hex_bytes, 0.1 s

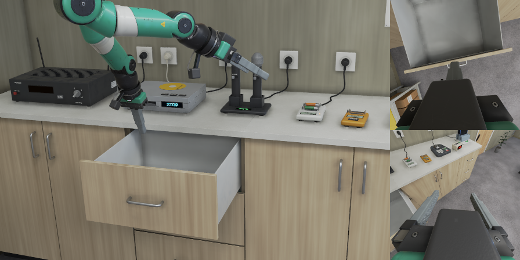R 138 313 1301, 75 56 35, 42 0 -91, 80. L -193 563 1602, 14 95 29, 90 0 -44, 0. Base. Camera 916, -1 34 94, 100 4 0

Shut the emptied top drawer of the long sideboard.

8008008008008008000007B98037C38037EB7B2FFF800800800
